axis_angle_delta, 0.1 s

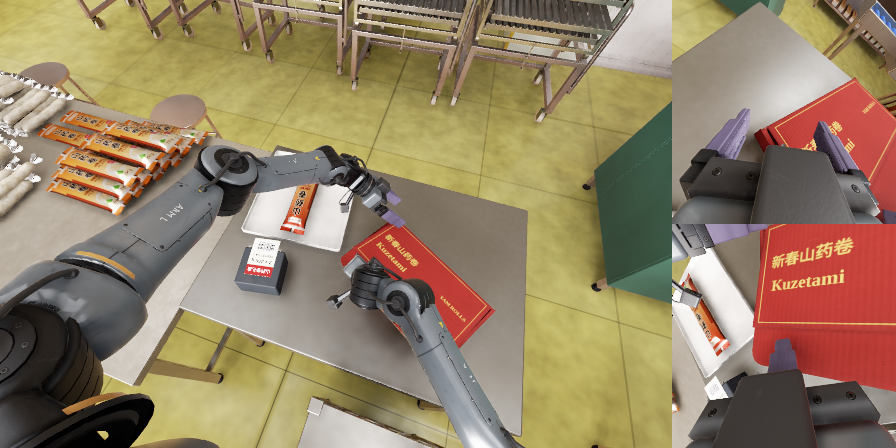R 473 196 938, 40 34 -85, 6 -94 -35, 0. L 683 241 928, 36 -70 -62, -72 -63 29, 92. Base. Head 43 60. Camera 209 46 1668, 37 35 -86, 68 -73 0

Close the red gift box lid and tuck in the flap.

right position: -0.4 0.7 -2.6; rotation: -0.37 0.90 -0.23 4.4; gripper: 0.0
left position: 0.3 -3.0 -1.9; rotation: 0.26 -0.56 -0.78 2.5; gripper: 9.4
base: 0.0 0.0 0.0
